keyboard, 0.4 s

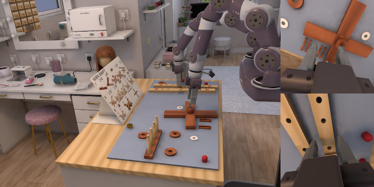R 214 651 1652, 1 100 0, 28 0 96, 50. L 213 568 1192, -13 99 0, -3 0 100, 48. Base. Camera 703, -3 40 92, 100 8 0

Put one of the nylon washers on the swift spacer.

L> a9 f37 s82 e4 l6
